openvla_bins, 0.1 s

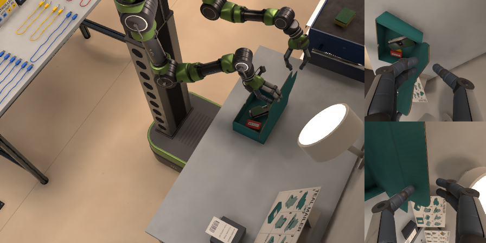R 384 -92 1764, 77 61 19, 37 -18 -91, 43, tips 0 -30 145, 12 30 146, -12 29 146. L 519 -252 1920, 4 85 52, 99 4 -14, 30, tips 0 24 146, 12 -23 146, -12 -23 147. Base. Camera 1832, -12 -49 -86

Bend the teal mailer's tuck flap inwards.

128 128 129 128 128 128 72 128 129 128 128 127 128 128 127 128 128 128 128 128 128 128 60 128 128 128 128 128 128 128 128 128 128 128 128
